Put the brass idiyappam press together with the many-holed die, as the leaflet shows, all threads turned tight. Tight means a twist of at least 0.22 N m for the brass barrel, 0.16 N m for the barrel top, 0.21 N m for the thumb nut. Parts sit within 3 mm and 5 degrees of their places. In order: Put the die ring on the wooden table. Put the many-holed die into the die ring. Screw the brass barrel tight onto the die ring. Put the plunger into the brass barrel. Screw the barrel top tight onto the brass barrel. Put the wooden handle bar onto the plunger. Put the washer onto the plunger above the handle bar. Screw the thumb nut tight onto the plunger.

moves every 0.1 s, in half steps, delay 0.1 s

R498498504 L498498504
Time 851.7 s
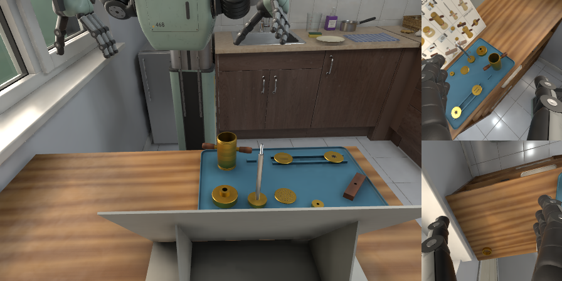C533 R413546437501600500599499484126t500425645i523574647m500574647r477574647e377465506 L530542444456565438437527573126t500576645i523426647m500426647r477426647e597490557

Ri500503499r500503499
Ri500511495r500511495
Ri500517491r500517491
Ri500520489r500520489
hold
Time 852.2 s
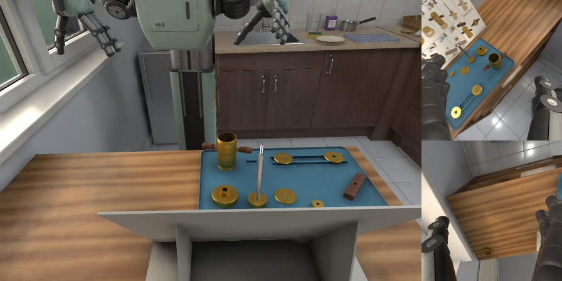C533 R413545437501600500599500484126t500425645i523585641m500574647r477585641e377465506 L530542445456565438437527573126t500576645i523426647m500426647r477426647e597490557

Ri500513491r500513491
hold
hold
Ri500504496r500504496
B503502501
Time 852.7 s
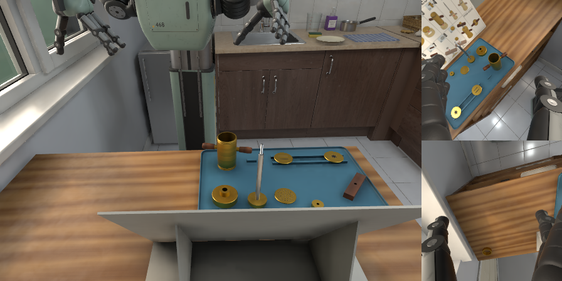C533 R413545437501600500599500484126t500424645i523599632m500574647r477599632e377465506 L530542445456565438437527573126t500576645i523426647m500426647r477426647e597490557

Ri500504497r500504497 B511508505
B522516510
B532523514
Ri500501499r500501499 B540530518
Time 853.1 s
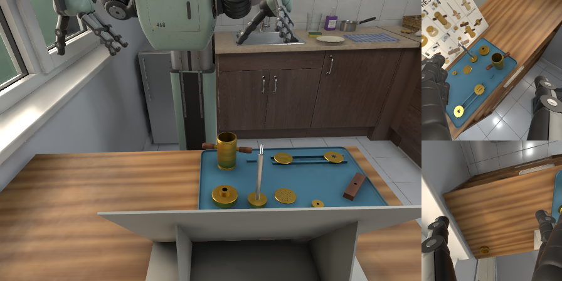C533 R416545433501600500599499485126t500424645i523601630m500574647r477601630e381465499 L533541442457565437436527572126t500576645i523426647m500426647r477426647e600490554

B545534520
B548536522
B550537523
B547535521
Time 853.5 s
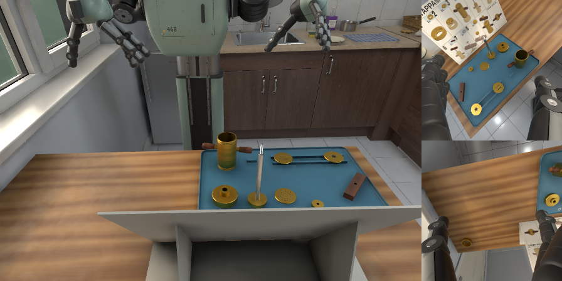C533 R437546407501600501600500491126t500424645i523602629m500574647r477602629e397465473 L553542423460565435432526568126t500576645i523426647m500426647r477426647e612490541

B543532519
B536527517
B527520513
B518513508
